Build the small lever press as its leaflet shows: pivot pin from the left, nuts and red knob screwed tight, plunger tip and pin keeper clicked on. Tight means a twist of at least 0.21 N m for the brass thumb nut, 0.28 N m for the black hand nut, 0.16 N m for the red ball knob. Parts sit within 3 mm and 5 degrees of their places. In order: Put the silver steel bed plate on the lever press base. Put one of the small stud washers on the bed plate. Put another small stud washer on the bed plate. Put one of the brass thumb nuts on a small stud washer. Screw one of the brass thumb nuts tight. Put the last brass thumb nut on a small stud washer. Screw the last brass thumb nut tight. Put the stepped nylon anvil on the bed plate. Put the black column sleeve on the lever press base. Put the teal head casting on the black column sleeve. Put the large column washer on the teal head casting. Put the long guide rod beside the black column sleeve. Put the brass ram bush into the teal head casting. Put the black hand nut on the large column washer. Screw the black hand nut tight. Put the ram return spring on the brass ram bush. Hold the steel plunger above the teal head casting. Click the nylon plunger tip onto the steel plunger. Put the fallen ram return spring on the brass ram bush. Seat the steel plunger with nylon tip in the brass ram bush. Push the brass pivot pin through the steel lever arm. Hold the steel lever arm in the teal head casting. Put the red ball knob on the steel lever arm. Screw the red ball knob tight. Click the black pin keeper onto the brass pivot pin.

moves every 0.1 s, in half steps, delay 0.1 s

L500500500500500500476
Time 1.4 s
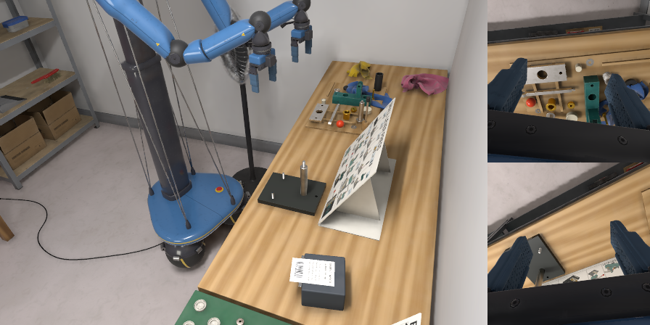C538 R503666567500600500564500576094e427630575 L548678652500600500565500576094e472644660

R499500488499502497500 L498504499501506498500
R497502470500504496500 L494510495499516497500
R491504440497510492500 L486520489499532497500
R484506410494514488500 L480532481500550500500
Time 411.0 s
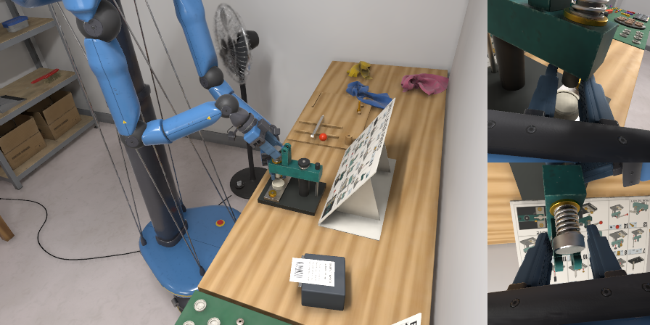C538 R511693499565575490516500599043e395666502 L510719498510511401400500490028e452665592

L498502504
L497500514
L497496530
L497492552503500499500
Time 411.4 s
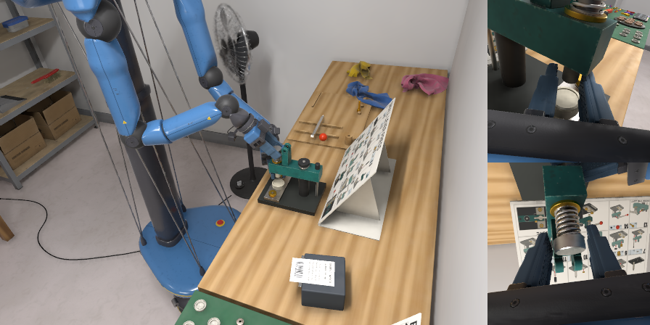C538 R511693499565575490516500599043e394666502 L510719500510512401400500490028e451665593

R500496500 L498486572506500496500
R500486500 L504474584519502489500
R500472500 L513460588536504482500
R499454502 L523450589548504474500
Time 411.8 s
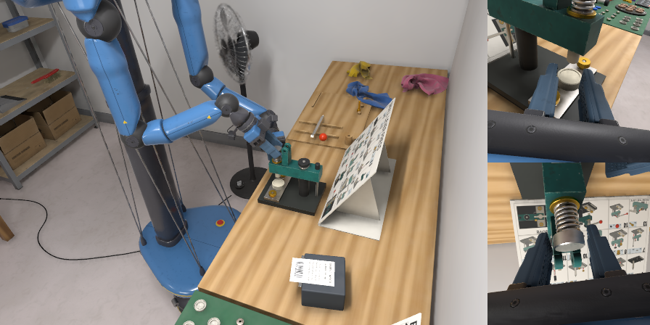C538 R511691499565575490516500599043e395666502 L510714516509522403401507492028e441666600

R501442503 L530446590557506470500
R512446517500496500500 L534440594563506466500
R525456536500492500500 L539436599568504466500
R539478561499488502500 L542432602568504466500
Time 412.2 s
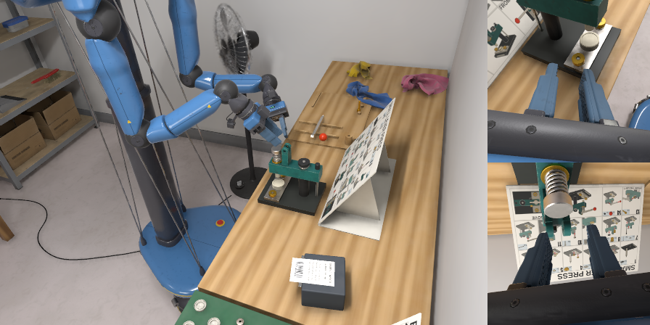C538 R513680502566575491514500599043e399666502 L516702537515559421405531504028e430665603

R553502583501482503500 L542430605568506464500
R560518596502480501500 L542428607568506464500
R560526600500480500500 L542424607568506464500
R560530600500478500500 L541422604568506466500
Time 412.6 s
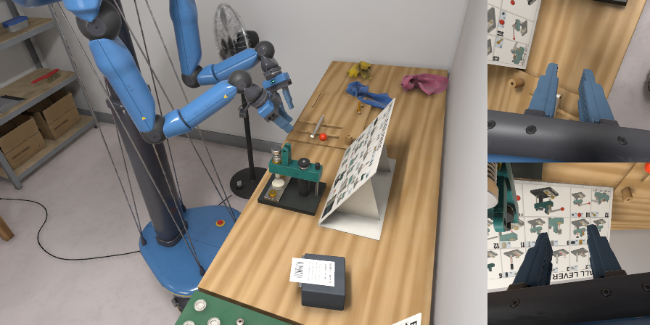C538 R524681520565576500501500600043e411664505 L524686561533585458416546528028e432665602

R561532599500478500500 L541420604568506466500
R561532599500478500500 L542416605570506465500
R560532600500478500500 L542414605570506465500
R558534599502480501500 L541412604568506464500
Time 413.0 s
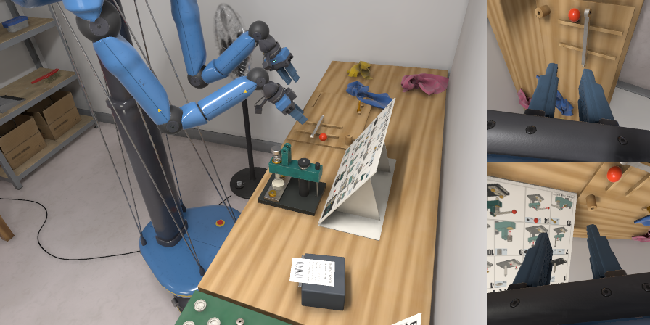C538 R538688543564576510485500599043e424661511 L533668584554584501430544556028e438666601

R558538599502480501500 L541410604568508464500
R555538593500480500500 L540408601570506465500
R550538584500480500500 L540406601570506465500
R539532566500484500500 L538406596568506466500
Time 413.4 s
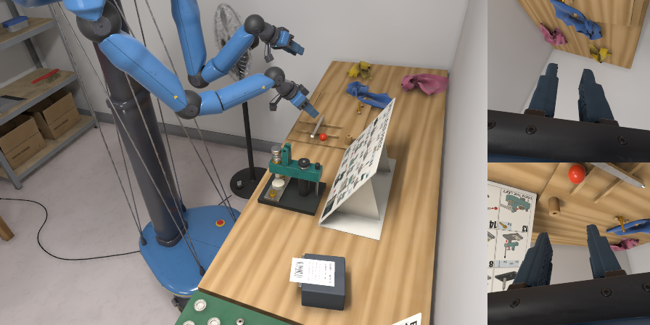C538 R550696564562577519470500595043e439653520 L541649607574558536442526577028e439666601

R526520542500492500500 L533412587563506466500
R512510521500496500500 L527430564551506473500
L518452542536504482500
L507474521520502490500
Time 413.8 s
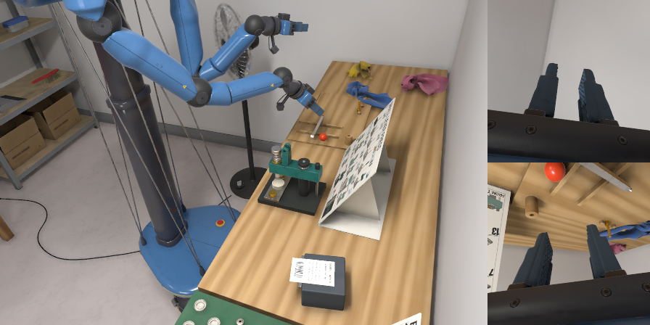C538 R555700573560577522465501594043e447646526 L548632625584523550448503586028e434666601

L502490505
R501500498 L503498499501500498500
hold
hold
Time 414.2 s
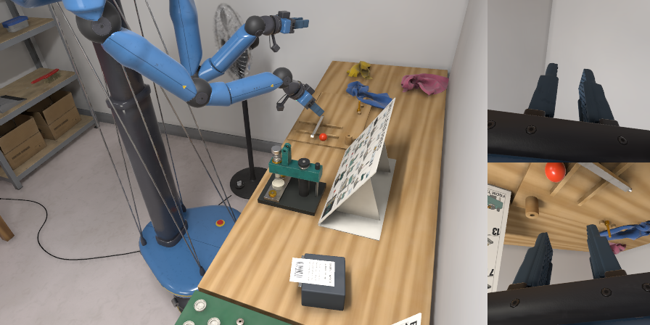C538 R555700572560577522465501594043e447646526 L548630626585518550449500586028e433665601

hold
B501502500
B503508500
L500500500 B508518500
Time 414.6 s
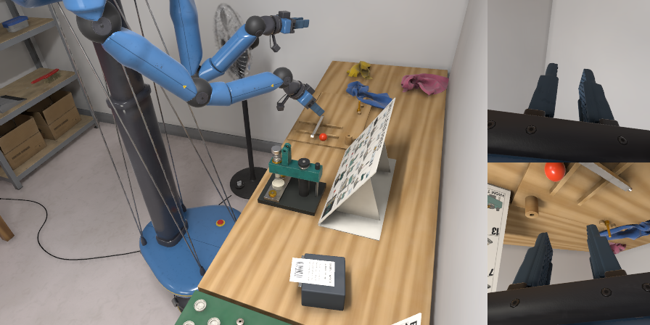C538 R555700573560577522465500594043e448646526 L549630626585518550449500586028e434665601

B513529500
B518539500
B521546500
B523552500
